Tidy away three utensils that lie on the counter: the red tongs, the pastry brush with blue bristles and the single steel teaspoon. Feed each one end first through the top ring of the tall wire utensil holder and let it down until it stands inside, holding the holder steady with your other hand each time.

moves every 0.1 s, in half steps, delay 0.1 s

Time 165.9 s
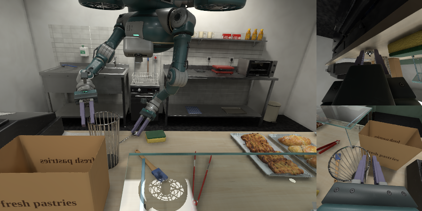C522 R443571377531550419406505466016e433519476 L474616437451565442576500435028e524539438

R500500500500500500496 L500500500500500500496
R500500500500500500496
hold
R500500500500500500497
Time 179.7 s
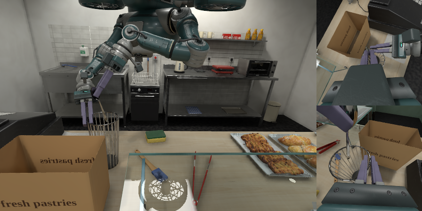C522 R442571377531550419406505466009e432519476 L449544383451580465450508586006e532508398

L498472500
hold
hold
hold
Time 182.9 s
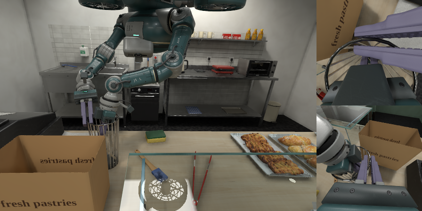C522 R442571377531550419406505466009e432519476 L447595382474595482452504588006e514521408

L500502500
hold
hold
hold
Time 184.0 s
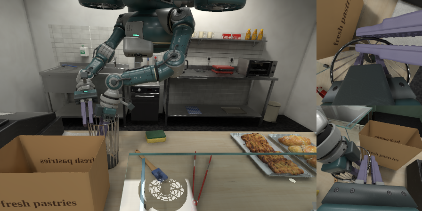C522 R443571377532550420406505466009e432519476 L448590383474595481452504588031e516520407

L519406514500500500515
L519404516
L525404516498504498500
L548418522497520488500
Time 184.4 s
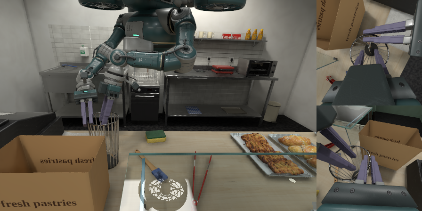C522 R443571377531550420406505466009e432519476 L452573386473594481452504588031e523514401

L572434528494538477500
L584472535488554469500
L585506539487564463500
L573534540487566457500
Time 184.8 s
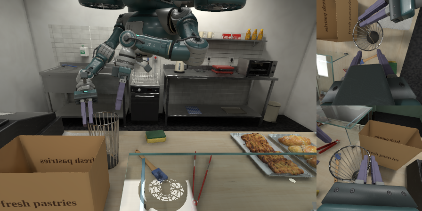C522 R443571377531550420406505466009e432519476 L467560392484597481482516597046e531508397

L561552537488566453500
L545566534488562453500
L536574529488560453500
L522580526490556453500
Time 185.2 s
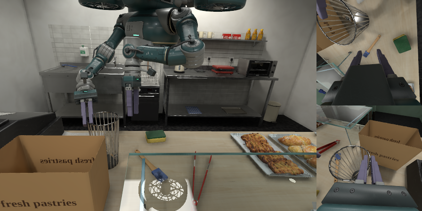C522 R442571377531550420406505466009e432519476 L479572400506596474535522591046e530510398

L512586521492552453500
L505594516494548455500
L499590508495542461500
L498578502496532472500
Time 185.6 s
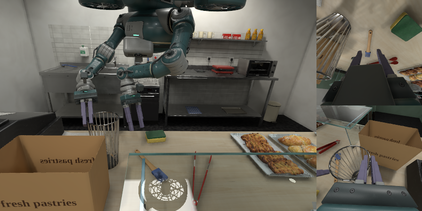C522 R442571377531550420406505466009e432519476 L482591404526589462571509569046e516518405

L500562498498522480500
L502534496499512490500
hold
hold
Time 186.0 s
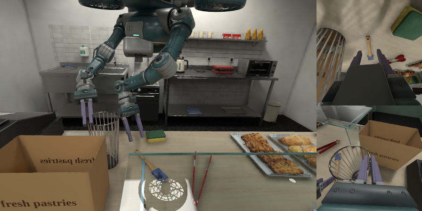C522 R442571377531550419406505466009e432519476 L482602403531584457581500558046e508523413

hold
L502520496
L505540492
L507548491500498500500
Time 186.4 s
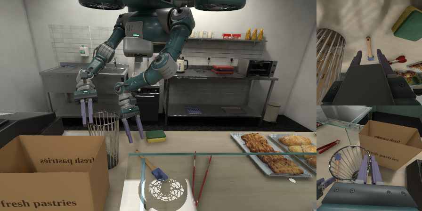C522 R442571377531550420406505466009e432519476 L482604403531585457581500558046e508523413

L507548491
L505548490
L505542492
L504524496
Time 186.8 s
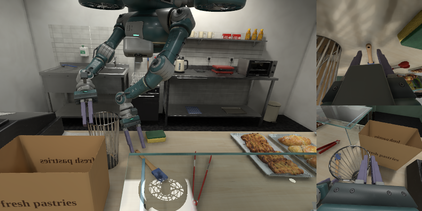C522 R442571377531550420406505466009e432519476 L483615401532584457581500559046e506527419

hold
L500500500
L500500500500500500494
hold
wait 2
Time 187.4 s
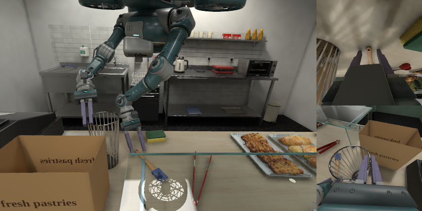C522 R442571377531550420406505466009e432519476 L484617400532585457581500559046e505528421

L500500500500500500494
hold
L500500500500500500494
hold
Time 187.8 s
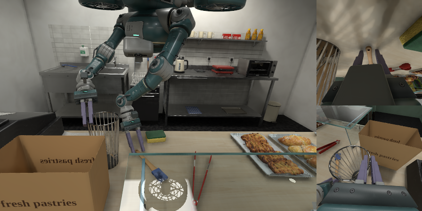C522 R442571377531550420406505466009e432519476 L484617400532585457581500559036e505528421

L500500500500500500494
hold
L500500500500500500494
hold
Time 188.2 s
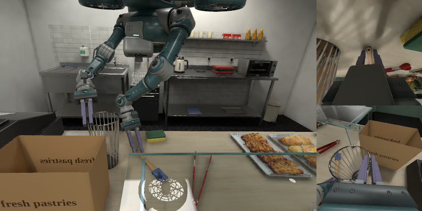C522 R442571377531550420406505466009e432519476 L484617400531585457581500559024e505528421

L500500502500500500494
hold
L500500500500500500494
hold
